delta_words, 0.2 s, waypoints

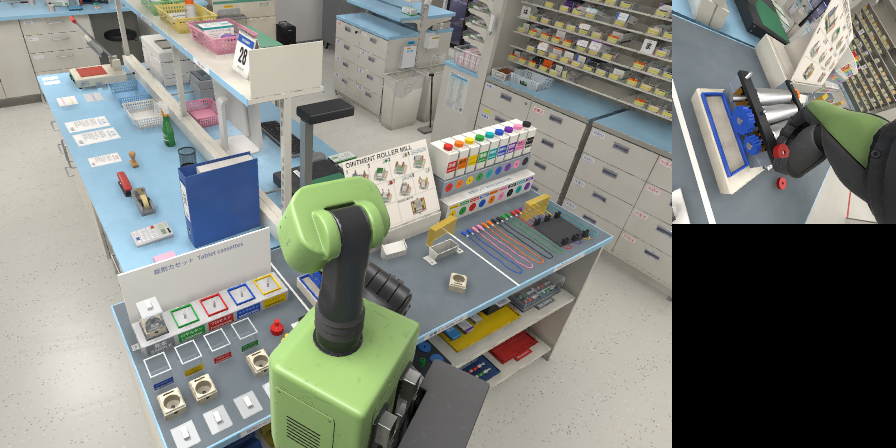R 53 1070 1176, 26 96 -11, 41 0 91, 21, tips 15 29 124, 23 65 125, 6 65 125, -10 40 65. Base. Camera 1209, 3 58 81, 100 -5 0

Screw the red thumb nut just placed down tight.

R right 0 tipaway 0 close 17t502519493i499492497m499490496r500500497 B500500501
